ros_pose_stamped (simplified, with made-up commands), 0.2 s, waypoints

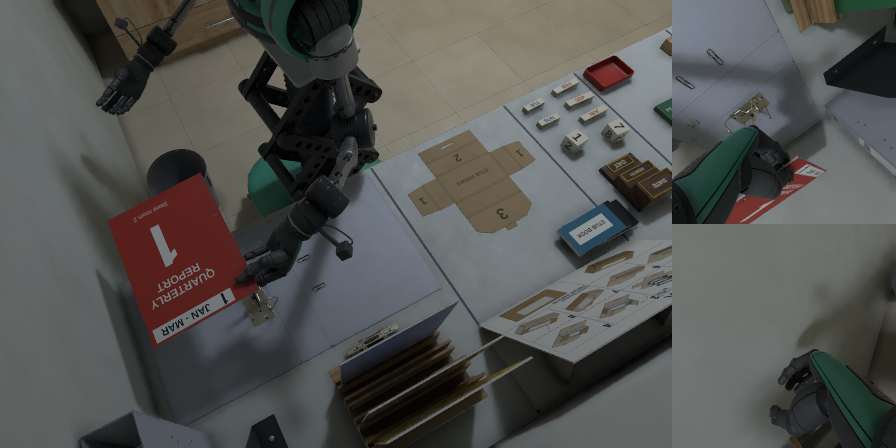R 477 -159 914, 71 65 25, 56 -33 -76, 30, tips 15 24 124, 21 70 125, 4 70 125, -12 70 121, -27 72 109. L 410 529 1002, 100 -2 8, -8 -4 100, 0, tips 15 -41 123, 21 -52 125, 5 -53 124, -12 -51 120, -26 -49 108. Base. Camera 406 918 1824, -22 -42 -88, -84 54 -5
right_pose: {position: {x: 0.4775, y: -0.1591, z: 0.9144}, orientation: {x: -0.611, y: 0.048, z: -0.539, w: 0.578}}
right_gripper: {position: 0.0305}
right_thumb: {thumb_x: 0.0152, thumb_y: 0.0242, thumb_z: 0.1239}
right_index: {index_x: 0.0209, index_y: 0.0698, index_z: 0.1252}
right_middle: {middle_x: 0.0040, middle_y: 0.0695, middle_z: 0.1254}
right_ring: {ring_x: -0.0125, ring_y: 0.0702, ring_z: 0.1214}
right_little: {little_x: -0.0271, little_y: 0.0723, little_z: 0.1090}
left_pose: {position: {x: 0.4098, y: 0.5293, z: 1.0018}, orientation: {x: 0.496, y: 0.464, z: 0.523, w: 0.515}}
left_gripper: {position: 0.0000}
left_thumb: {thumb_x: 0.0151, thumb_y: -0.0409, thumb_z: 0.1235}
left_index: {index_x: 0.0212, index_y: -0.0525, index_z: 0.1252}
left_middle: {middle_x: 0.0048, middle_y: -0.0525, middle_z: 0.1244}
left_ring: {ring_x: -0.0122, ring_y: -0.0512, ring_z: 0.1200}
left_little: {little_x: -0.0264, little_y: -0.0495, little_z: 0.1084}
base: {forward: 0.0000, left: 0.0000, turn_left: 0.000}

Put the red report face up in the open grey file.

right_pose: {position: {x: 0.4777, y: -0.1588, z: 0.9146}, orientation: {x: -0.611, y: 0.048, z: -0.539, w: 0.578}}
right_thumb: {thumb_x: 0.0150, thumb_y: 0.0235, thumb_z: 0.1238}
right_index: {index_x: 0.0209, index_y: 0.0697, index_z: 0.1251}
right_ring: {ring_x: -0.0124, ring_y: 0.0701, ring_z: 0.1213}
right_little: {little_x: -0.0271, little_y: 0.0724, little_z: 0.1090}
left_pose: {position: {x: 0.4334, y: 0.5615, z: 0.9931}, orientation: {x: 0.491, y: 0.456, z: 0.526, w: 0.523}}
left_thumb: {thumb_x: 0.0200, thumb_y: -0.0850, thumb_z: 0.0935}
left_index: {index_x: 0.0181, index_y: -0.0229, index_z: 0.1073}
left_middle: {middle_x: 0.0047, middle_y: -0.0425, middle_z: 0.1204}
left_ring: {ring_x: -0.0109, ring_y: -0.0427, ring_z: 0.1154}
left_little: {little_x: -0.0263, little_y: -0.0475, little_z: 0.1074}
